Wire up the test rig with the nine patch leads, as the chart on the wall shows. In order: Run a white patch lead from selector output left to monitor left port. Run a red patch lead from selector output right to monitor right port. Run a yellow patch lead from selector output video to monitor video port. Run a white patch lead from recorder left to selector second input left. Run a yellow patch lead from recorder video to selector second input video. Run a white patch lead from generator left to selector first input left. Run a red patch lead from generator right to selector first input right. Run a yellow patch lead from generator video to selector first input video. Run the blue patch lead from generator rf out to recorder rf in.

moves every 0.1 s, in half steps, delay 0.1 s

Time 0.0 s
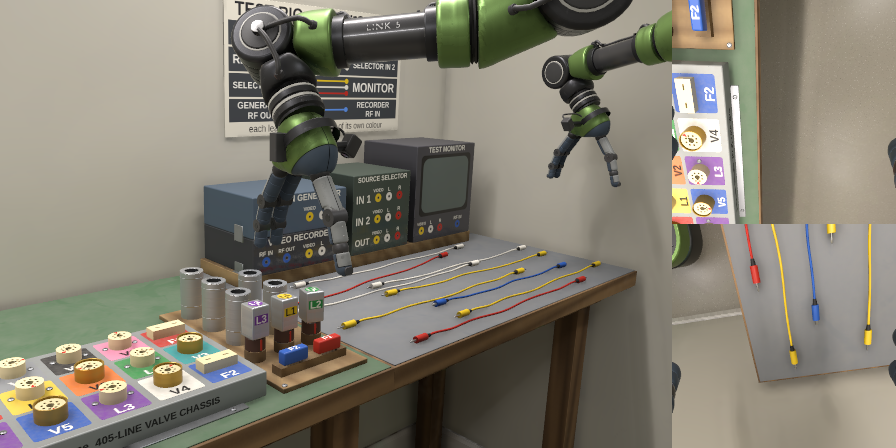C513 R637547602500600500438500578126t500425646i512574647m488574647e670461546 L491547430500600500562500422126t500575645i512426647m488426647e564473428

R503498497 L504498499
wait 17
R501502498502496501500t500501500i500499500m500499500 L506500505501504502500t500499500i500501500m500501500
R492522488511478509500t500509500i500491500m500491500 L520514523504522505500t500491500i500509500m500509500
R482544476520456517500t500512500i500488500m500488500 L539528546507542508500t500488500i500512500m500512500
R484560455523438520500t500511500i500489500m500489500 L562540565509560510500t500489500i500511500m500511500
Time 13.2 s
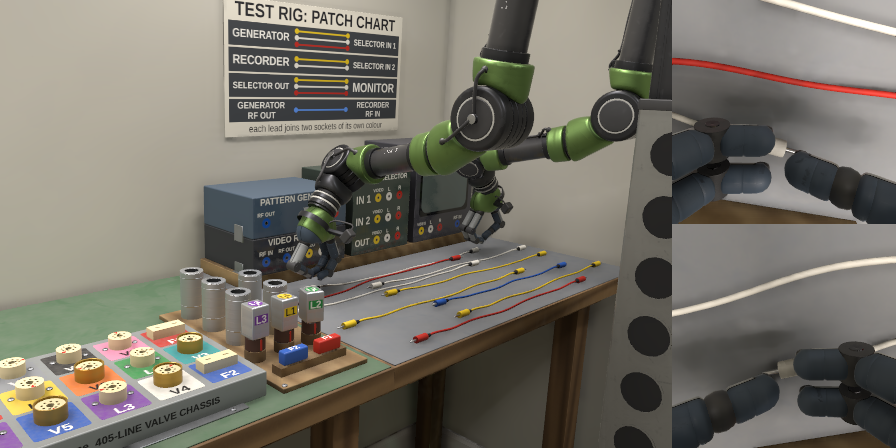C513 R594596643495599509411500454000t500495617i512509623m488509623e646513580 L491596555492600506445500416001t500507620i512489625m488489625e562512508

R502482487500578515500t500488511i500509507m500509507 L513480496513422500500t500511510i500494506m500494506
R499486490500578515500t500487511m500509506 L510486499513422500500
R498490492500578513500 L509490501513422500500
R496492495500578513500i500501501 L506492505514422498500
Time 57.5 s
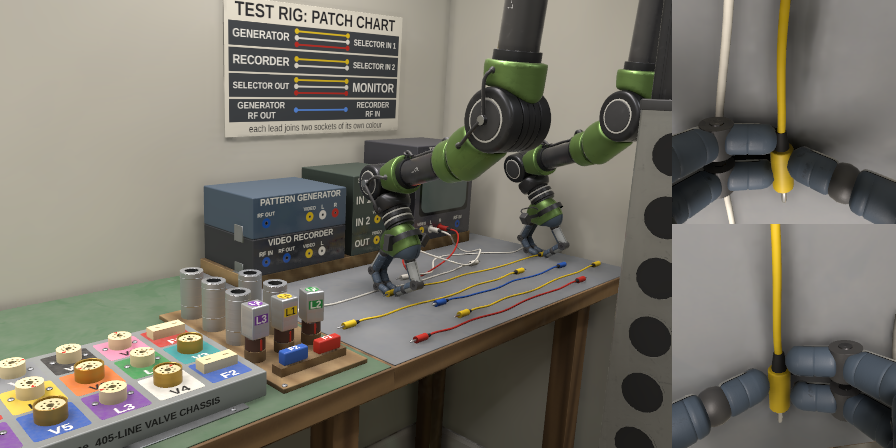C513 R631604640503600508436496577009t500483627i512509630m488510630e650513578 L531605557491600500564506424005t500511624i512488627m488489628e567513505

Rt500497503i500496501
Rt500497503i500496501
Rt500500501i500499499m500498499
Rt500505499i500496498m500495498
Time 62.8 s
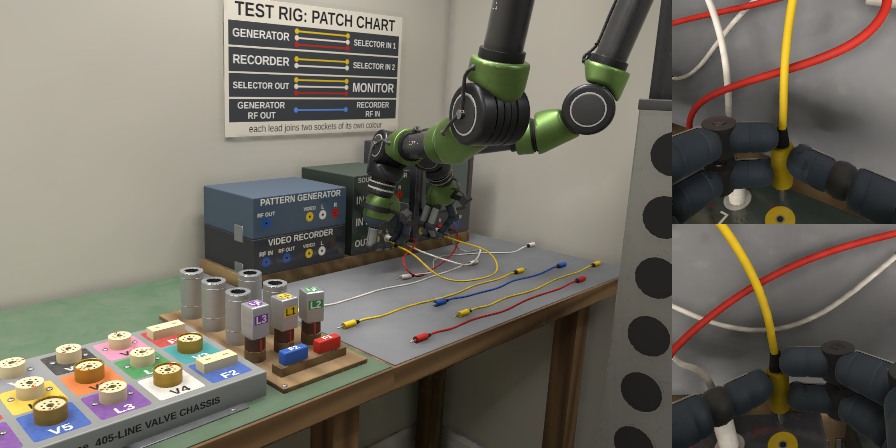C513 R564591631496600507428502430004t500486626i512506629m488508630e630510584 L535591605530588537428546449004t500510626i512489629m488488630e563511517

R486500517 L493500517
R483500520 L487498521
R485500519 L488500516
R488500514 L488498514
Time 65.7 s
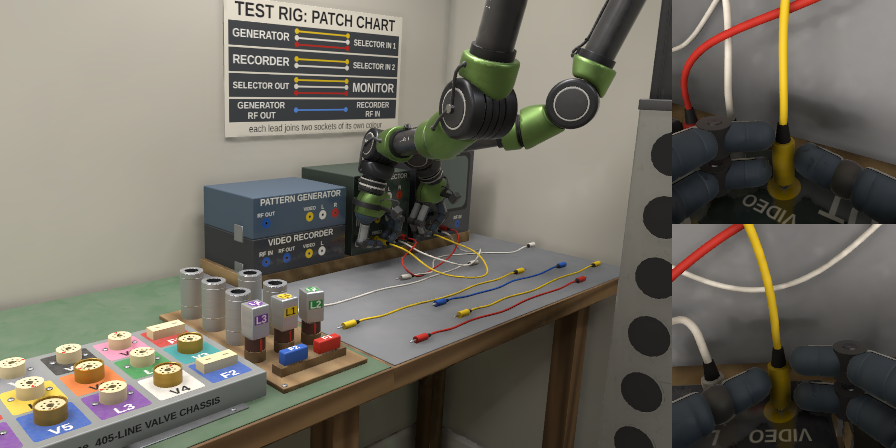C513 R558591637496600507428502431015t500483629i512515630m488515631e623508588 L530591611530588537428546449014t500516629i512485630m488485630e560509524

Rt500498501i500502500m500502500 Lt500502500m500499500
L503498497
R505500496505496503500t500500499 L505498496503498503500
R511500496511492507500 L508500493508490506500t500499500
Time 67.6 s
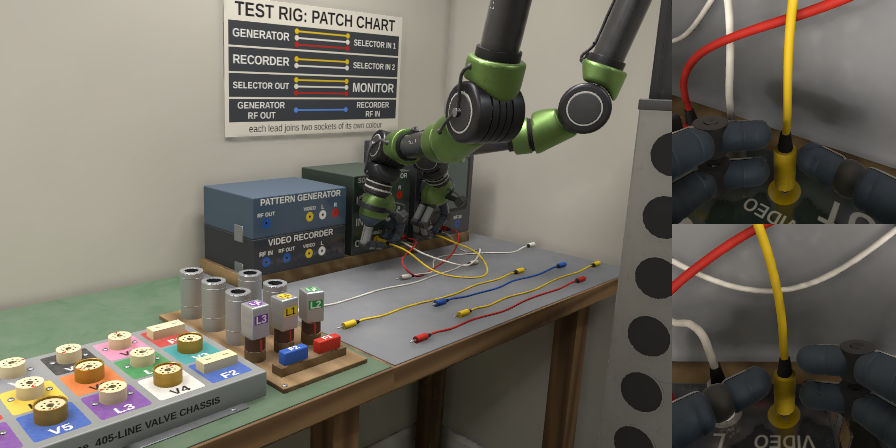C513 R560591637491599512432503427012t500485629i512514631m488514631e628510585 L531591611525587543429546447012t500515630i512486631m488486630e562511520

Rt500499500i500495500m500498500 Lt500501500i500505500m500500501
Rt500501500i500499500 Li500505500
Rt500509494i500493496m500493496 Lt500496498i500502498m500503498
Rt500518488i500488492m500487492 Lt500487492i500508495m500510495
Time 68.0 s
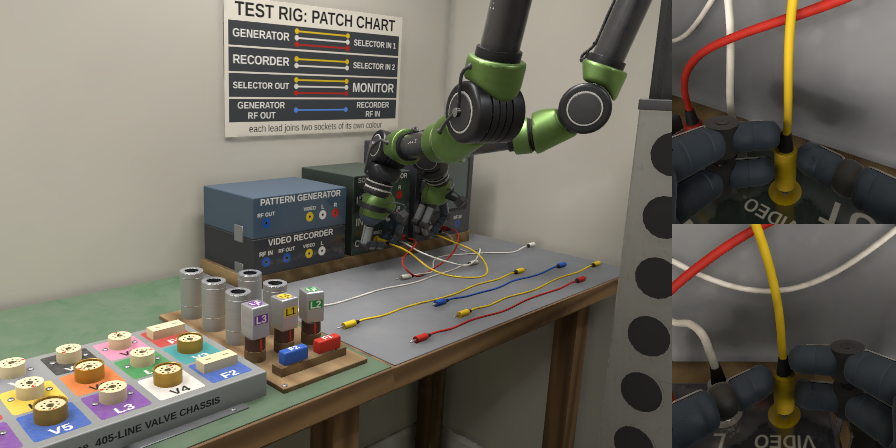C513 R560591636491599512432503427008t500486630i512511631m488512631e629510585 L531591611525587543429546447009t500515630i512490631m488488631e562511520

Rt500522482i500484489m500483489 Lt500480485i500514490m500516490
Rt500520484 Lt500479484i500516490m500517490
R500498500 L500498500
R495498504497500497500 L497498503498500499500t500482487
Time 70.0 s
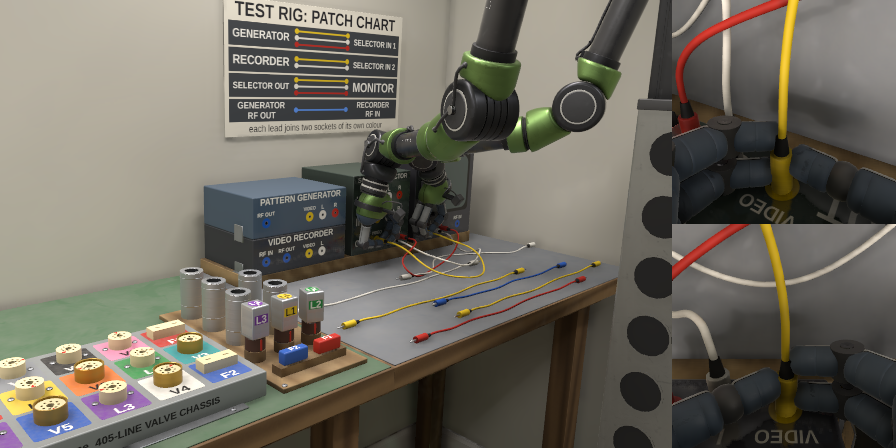C513 R559592638493599510432502427003t500490626i512510630m488511630e626509586 L530592612526588540430546446003t500510626i512491631m488489630e560510523

Rt500507496i500494496m500493496 Lt500494497i500505495m500507495
R503498495t500496501i500503499m500502499 Lt500504502i500495499m500497499
Rt500492502i500507500m500506500 Lt500508503i500492499m500494500
Rt500492502i500507500m500507500 Lt500508503i500492500m500494500
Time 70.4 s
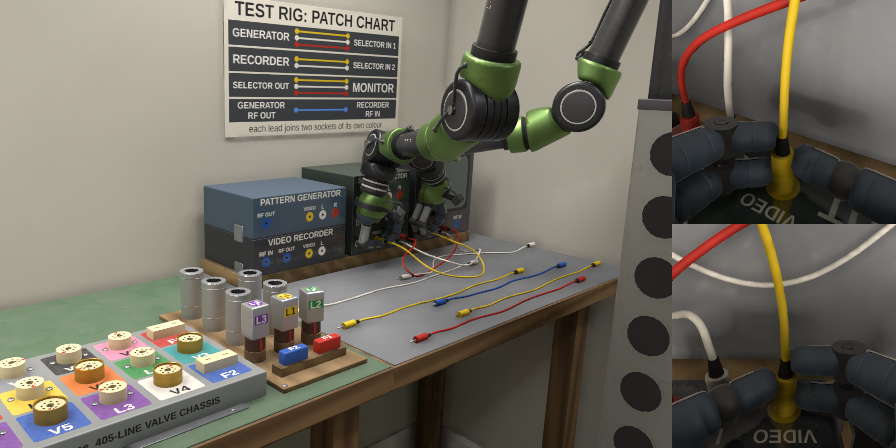C513 R559591637493599509432502427010t500486628i512513629m488513630e626509586 L530591612527588540430546446010t500514628i512487630m488486630e561510522

Rt500493502i500505501 L503498497t500507503m500495501
Rt500498502i500502501m500502501 Lt500502501i500498500m500498500
Rt500499501
R503490497m500499500 L500490494
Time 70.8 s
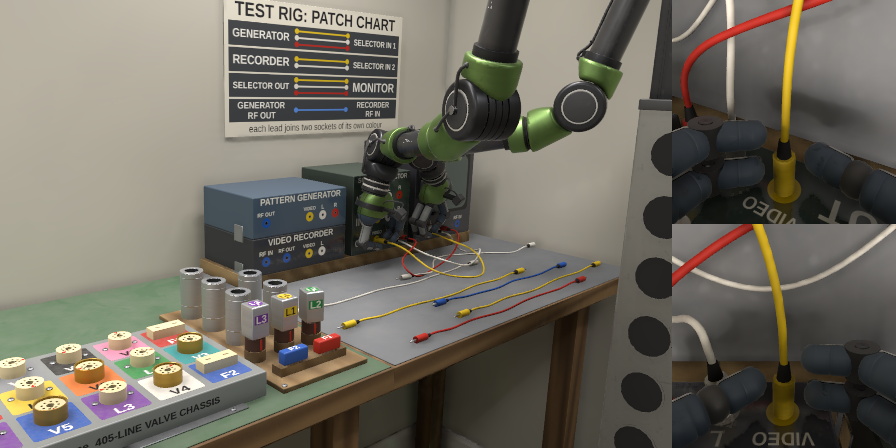C513 R559591637493599510432502427019t500482629i512518631m488518631e626509586 L530591611527588540430546446020t500520630i512482630m488482630e561510522

R510476491 L501476483
R519464486500504500500 L504466472500496500500t500499500i500500501
R533462486500510500500 L508464466498490501500
R555464489501526504500 L520468456496478499500
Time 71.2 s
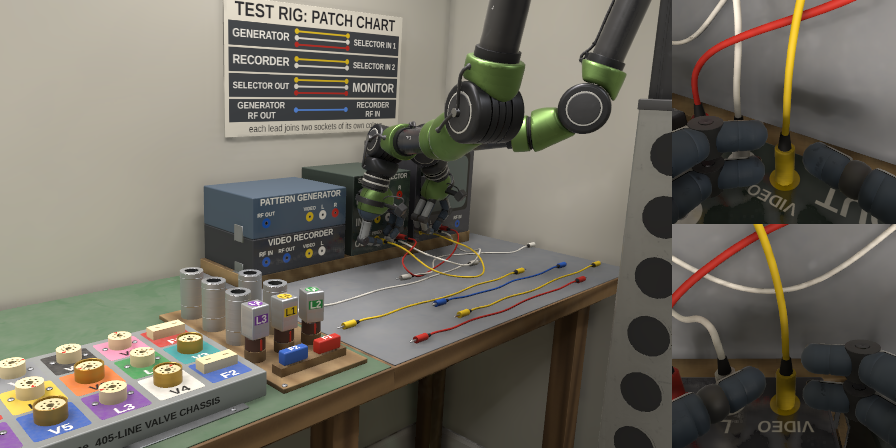C513 R561588636493599510431502428019t500481630i512518631m488517631e629510585 L530588609526588540430546445019t500519630i512482631m488482630e562511520

R591468495500546506500 L535468445493460498500
R617470500499562511500t500501500 L549470435489444497500
R635472503499572511500 L557470428486434496500
R638478506502578512500 L556476430486430494500
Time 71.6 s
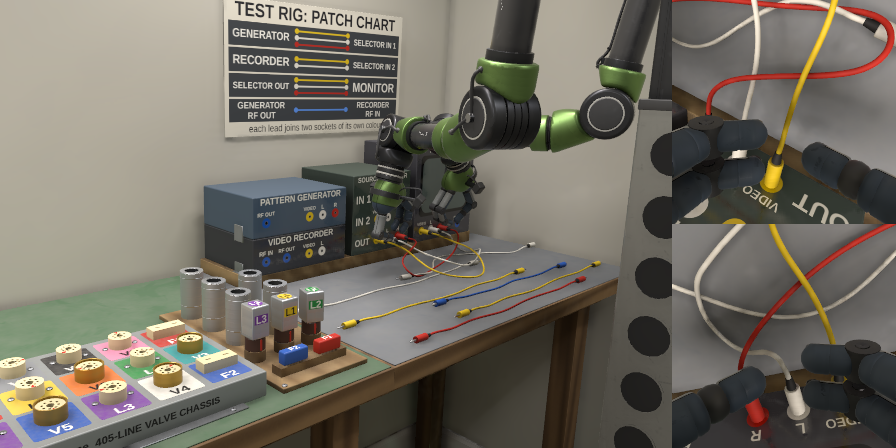C513 R578582635491599512412498453019t500482630i512518631m488517631e643512580 L537582598515590541450543425019t500519630i512482631m488482630e567513508

R631486512502578512500 L552484438486430494500
R619498518502578512500 L539496448486432494500
R604510527502578514500 L525506459486432494500
R592520534504578513500 L512518471486432496500
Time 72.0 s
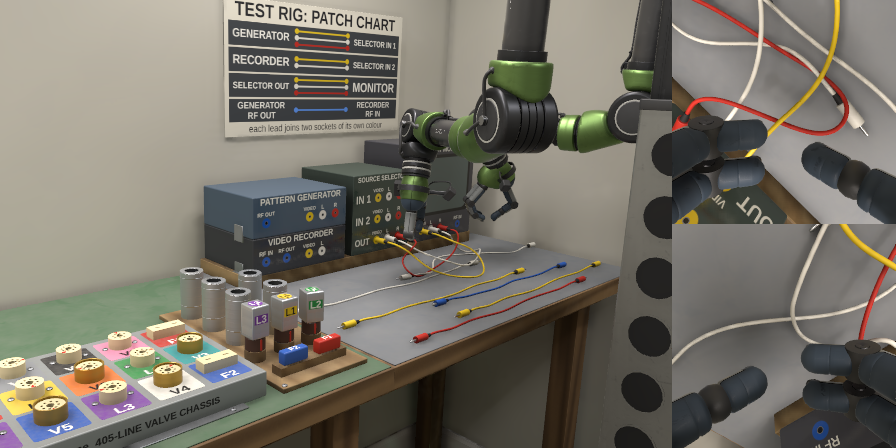C513 R599581638490598517401491496018t500482630i512518631m488517631e653513574 L544581589502593538485538409019t500518630i512482631m488482630e570513502

R581530544502578514500 L502528480484430496500
R574536549499578511500 L496536489484430496500
R568540552496578507500 L491540492486430494500
R567540555494578508500 L489542493486430494500
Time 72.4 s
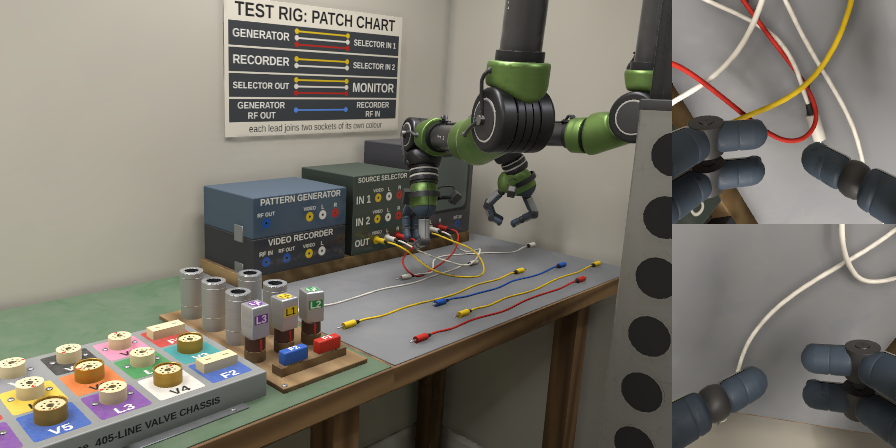C513 R612587646492597521410484540018t500482630i512518631m488517631e652513574 L544586586491596528523529407019t500518630i512482631m488482630e569513506

R567542555494578508500 L488542493486430494500
R558534545496564507500 L490534495488442495500
R537520526499540504500 L494520495493464498500
hold
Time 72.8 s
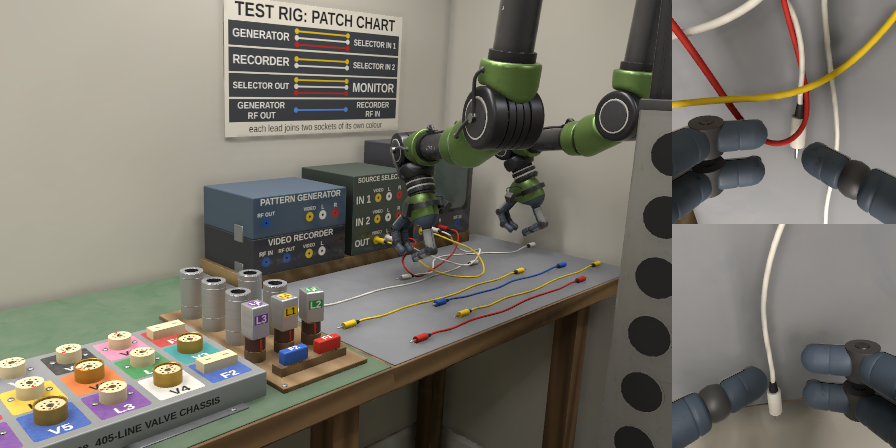C513 R621593654496598521432482571018t500482630i512518631m488517631e649513580 L542593586486598517554522419019t500518630i512482631m488482630e567512511

hold
hold
L499500498500500500500
hold
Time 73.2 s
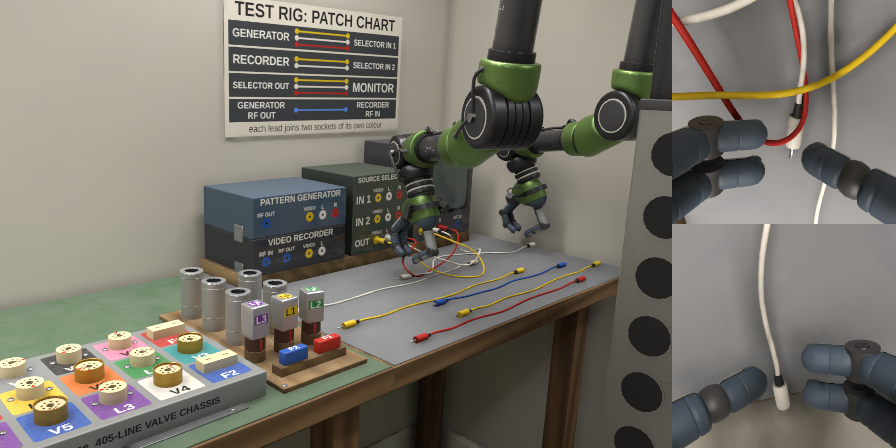C513 R622593654496598521433482572018t500482630i512518631m488517631e649513580 L542593585485598517556522420019t500518630i512482631m488482630e567512511

R500500500
R502502501 L497500497498500501500
R517512516493498498500 L481510487491500497500
R533524532486496494500 L463524474484500495500
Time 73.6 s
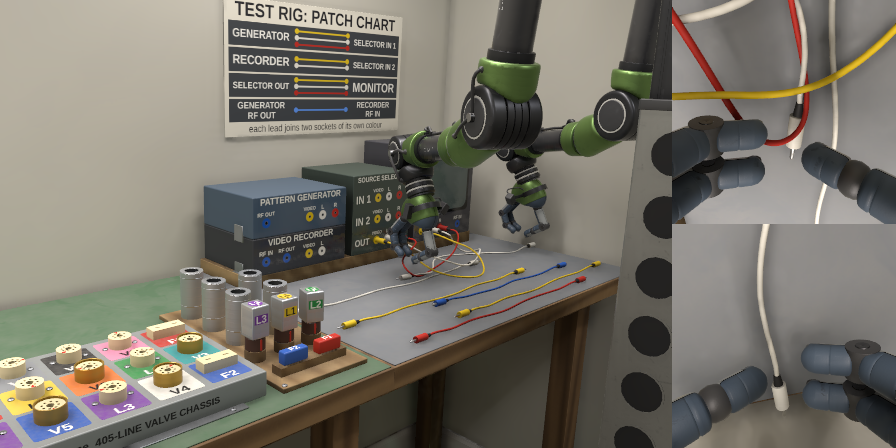C513 R622594655496598520433482572018t500482630i512518631m488517631e649513581 L541593585486598515556520420019t500518630i512482631m488482630e566512512

R546532547481494491500 L448534466476500491500
R548536548478494490500 L445538463474500491500
R536538535 L459540475479502494500
R520538517 L478538484
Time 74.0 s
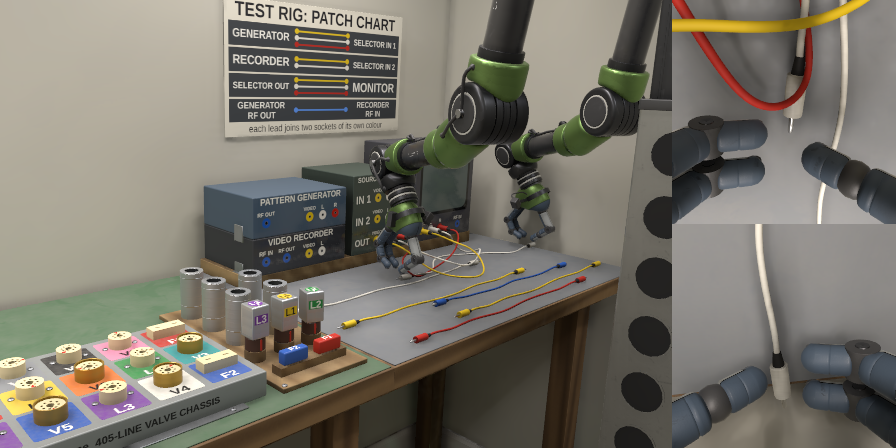C513 R629599662500599510430493571018t500482630i512518631m488517631e645511591 L533599580490599503557508418019t500518630i512482631m488482630e563511518

R507530502 L495530491
R503520497 L503520497
L520510511
Rt500499500 L537506524
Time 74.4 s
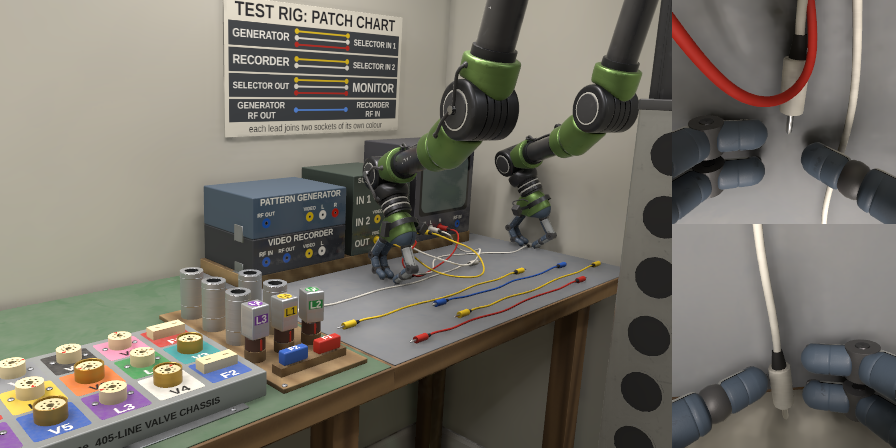C513 R631604663501600509430495571017t500483629i512518631m488517631e644510597 L532603579491600500556505417018t500518629i512482631m488482630e560510523

L552504534
Rt500498501 L555504537
Rt500498502 L544502526t500502502
R499504498t500498502 L526504515t500503502
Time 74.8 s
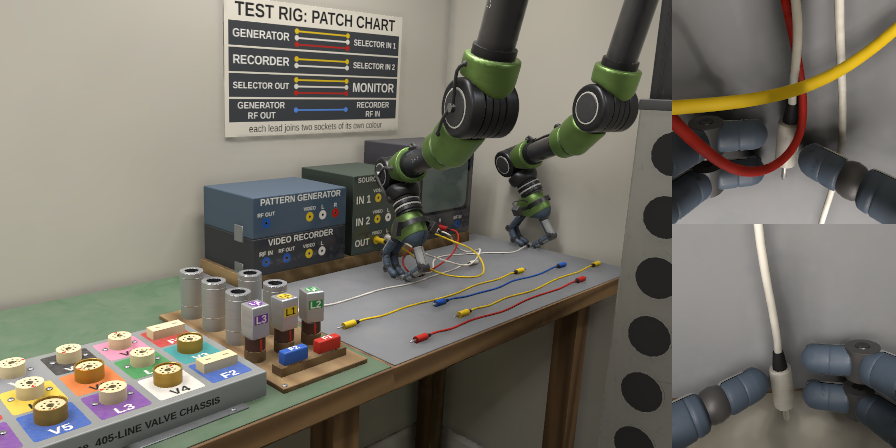C513 R631604663501600508430495571018t500483628i512518631m488517631e644510598 L540604584491600500556505417017t500517628i512482631m488482630e561509526

R499510498 L511510503
R499516498t500497503 L504516501t500504503
R499518498 L504518499
Ri500499500 Li500501500
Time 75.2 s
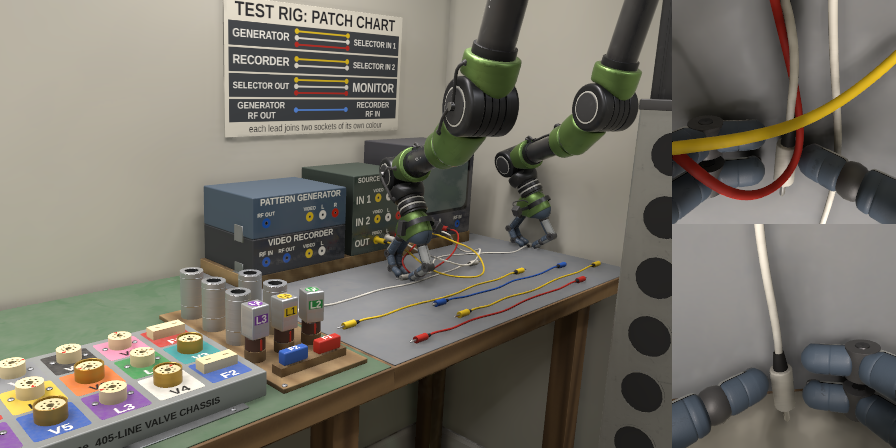C513 R631604663501600508430495571017t500483627i512518631m488517631e643509599 L541604585491600500556505417017t500516627i512482630m488482630e561509527

Rt500496504 Lt500505504i500501500
Rt500496505 Lt500506505
Rt500495505
Rt500495506 Lt500507506
Rt500501503i500495500m500495500 Lt500507507
Rt500502502 Lt500508507
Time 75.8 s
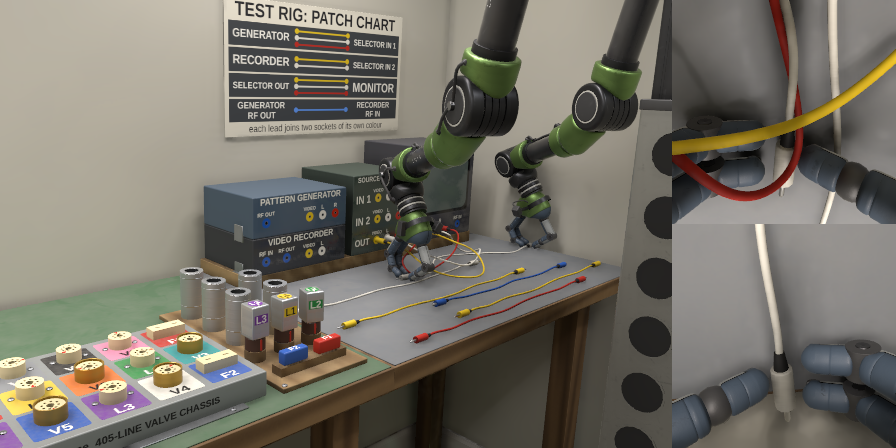C513 R631604663501600508430495571016t500484627i512517630m488516631e643509599 L541604585491600500556505417016t500516627i512482630m488482630e561509527

Rt500502502i500495500m500495500 Li500502501
Rt500502503i500495501m500495500 Lt500510507
Rm500495500 Lt500510508
Rt500497503i500496501m500501500 Lt500511508
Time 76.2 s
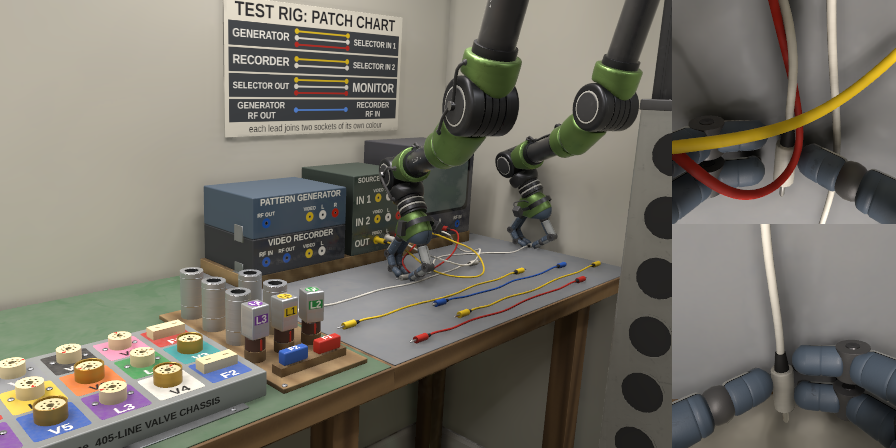C513 R631604663501600508430495571009t500485627i512512630m488511631e643510598 L541604585491600500556505417016t500516628i512483631m488482630e561509527

Rt500497502i500495500m500501499
Ri500495500 Lt500512508
Rt500497502i500495500m500501500
Rt500497503i500496501 Lt500512508
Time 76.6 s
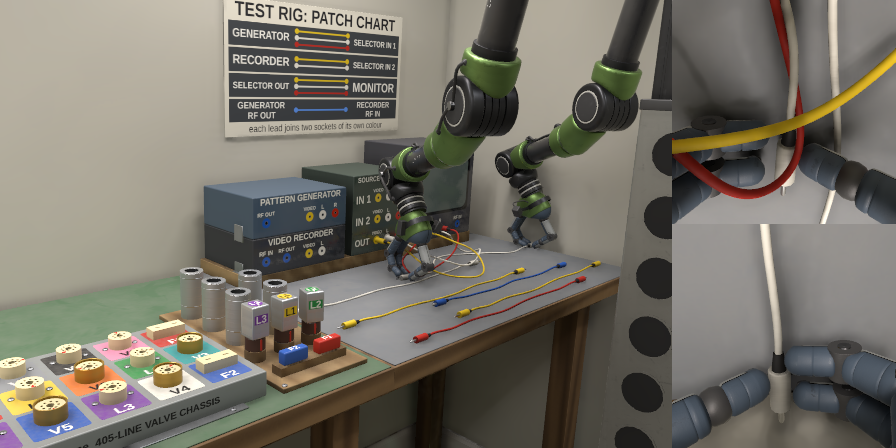C513 R631604663501600508430495571009t500483627i512508630m488512630e643510599 L541604585492600500556505417016t500516628i512484631m488482630e561509528

Rt500499502i500499500m500499500 Lt500513508i500499500
Rt500505499i500496498m500495497
Rt500509496i500493496m500491495 Lt500514509
Rt500510495i500492495m500491495 L504518499
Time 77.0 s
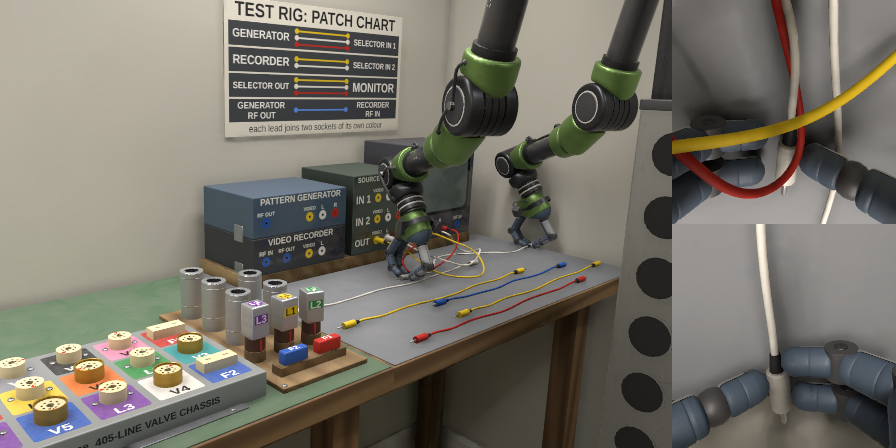C513 R631604663501600508430495571006t500485625i512507628m488509629e643510599 L541604585492600500556504417017t500517628i512483631m488482630e561509528

Rt500509497i500492497
Lt500514508
R499502498i500493498 Lt500514508
R498490499
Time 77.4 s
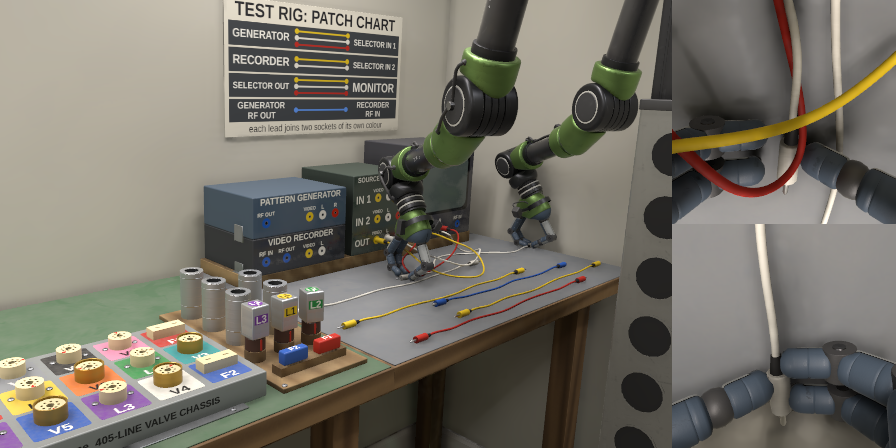C513 R631605663501600508430494571004t500486625i512506628m488509629e643510599 L541603585492600500556504417018t500518629i512483631m488482630e561509528

R497480497 Lt500514508
R497474497t500509496i500492496m500492496 Lt500514508
R500464492
R502454485
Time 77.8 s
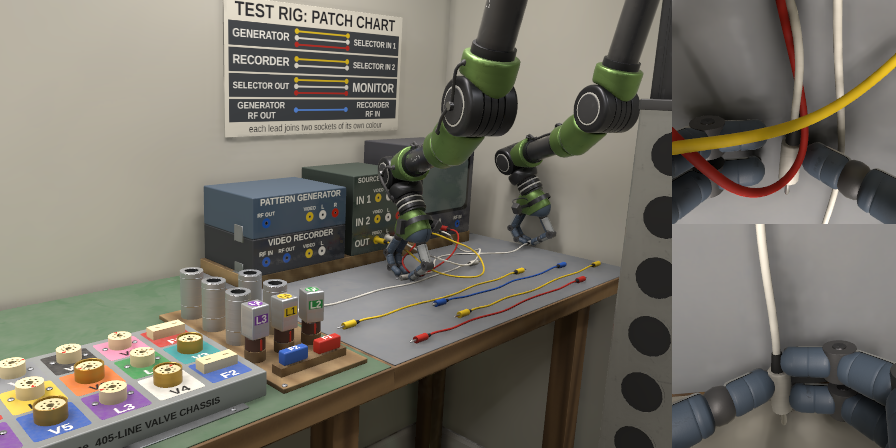C513 R630601663501600509430495571004t500486626i512507629m488509629e644510596 L540603586492600499556504417018t500518629i512483631m488482630e561509528

R503454482
R502470487
hold
hold
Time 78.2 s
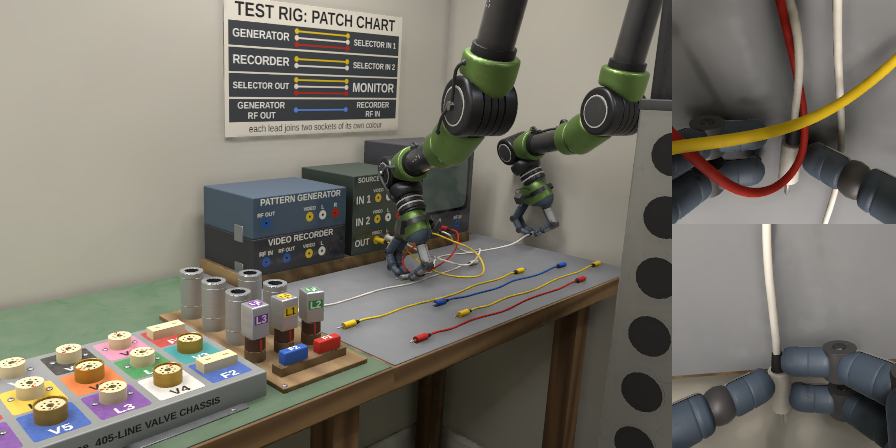C513 R631595661501600509430494571004t500486626i512507629m488509629e646511592 L541603586492600499556504417018t500518629i512483631m488482630e561509528

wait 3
R500500500
R499500502
hold
hold
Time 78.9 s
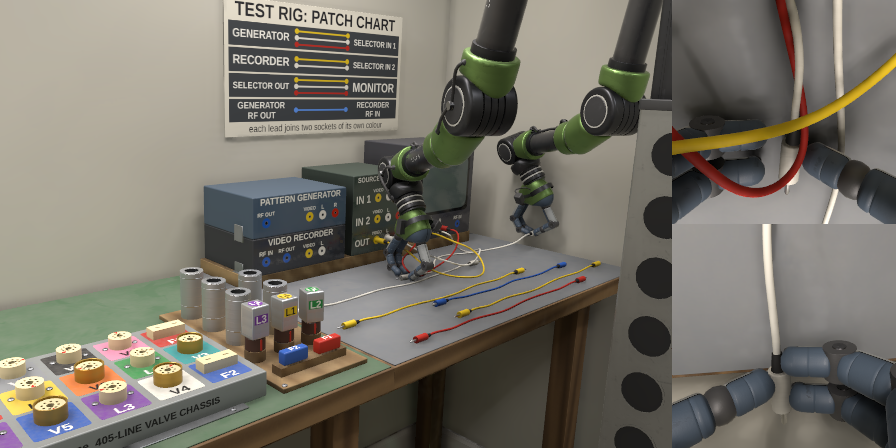C513 R631595661501600509430494571004t500486626i512507629m488509629e646511592 L541603586492600499556504417018t500518629i512483631m488482630e561509528

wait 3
L507518496
L507500496507498504500
L506480494514498506500
L511462488526496509500
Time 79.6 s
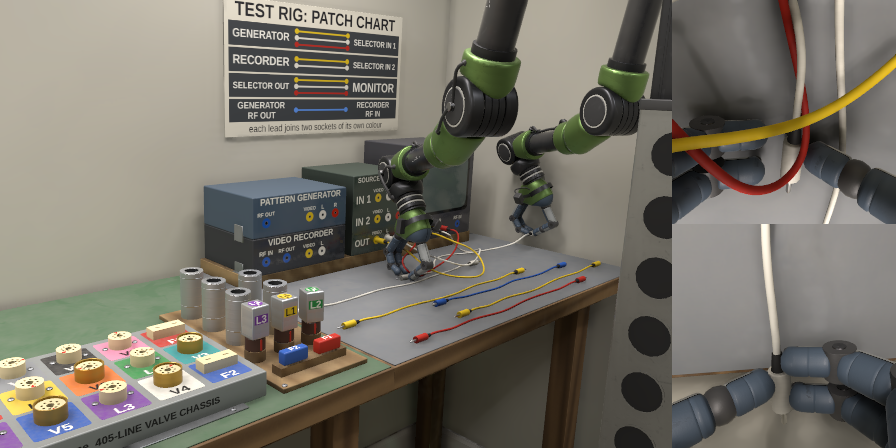C513 R630595661501600509430495571004t500486626i512507629m488509629e645511592 L540603586491600501556506417021t500520632i512483631m488482630e561509527

L511452482533496513500t500509504
L508458485529496512500t500497498
L503474491t500490494
Lt500489493
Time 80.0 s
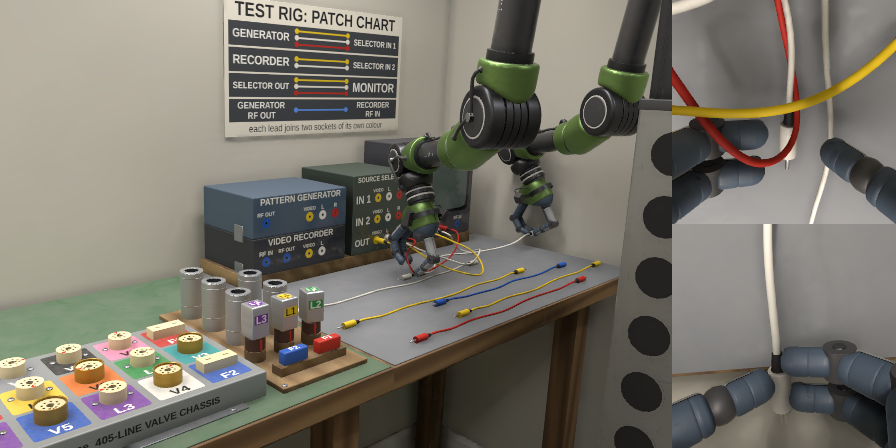C513 R631595661501600509430494571004t500486626i512507629m488509629e646511592 L542596584485597517557522421026t500526635i512483631m488482630e567513510

hold
hold
Lt500498499i500500499
hold
